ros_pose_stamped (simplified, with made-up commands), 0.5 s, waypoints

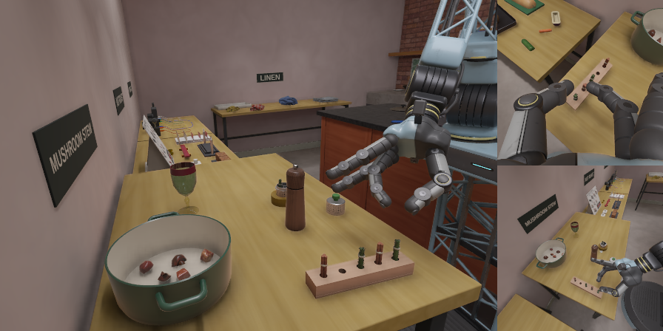R 599 337 146, 59 49 -64, 65 -76 1, 20, tips 0 -23 176, 30 121 160, 0 21 178, -30 123 158. Camera 960 740 384, -20 -93 -32, -97 23 -5
pose: {position: {x: 0.5989, y: 0.3370, z: 0.1456}, orientation: {x: -0.850, y: -0.314, z: -0.399, w: 0.141}}
gripper: {position: 0.0204}
thumb: {thumb_x: 0.0000, thumb_y: -0.0229, thumb_z: 0.1757}
index: {index_x: 0.0303, index_y: 0.1213, index_z: 0.1600}
middle: {middle_x: 0.0000, middle_y: 0.0209, middle_z: 0.1782}
ring: {ring_x: -0.0303, ring_y: 0.1234, ring_z: 0.1582}

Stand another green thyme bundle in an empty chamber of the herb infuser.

pose: {position: {x: 0.5969, y: 0.3442, z: 0.0972}, orientation: {x: -0.850, y: -0.313, z: -0.400, w: 0.142}}
gripper: {position: 0.0207}
thumb: {thumb_x: 0.0000, thumb_y: -0.0233, thumb_z: 0.1757}
index: {index_x: 0.0303, index_y: 0.1249, index_z: 0.1564}
middle: {middle_x: 0.0000, middle_y: 0.0207, middle_z: 0.1775}
ring: {ring_x: -0.0303, ring_y: 0.1252, ring_z: 0.1567}
